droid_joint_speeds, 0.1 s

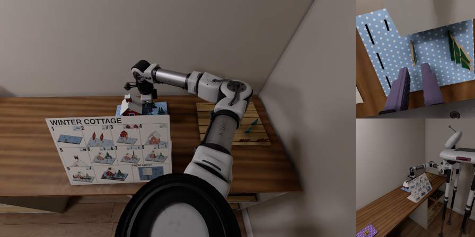R joints 33 88 -96 96 -93 84 -32, 753 142 91, 1 0 -100, 100 10 1, 18. Torso joints 685. Base. Head 0 53. Camera 244 0 669, 61 0 -80, 0 -100 0

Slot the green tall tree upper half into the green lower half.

[0.38, 0.11, 0.08, -0.03, 0.15, 0.08, -0.37, 0.84, 0.002, 0.000, 0.000, 0.00, 0.00, 0.00]
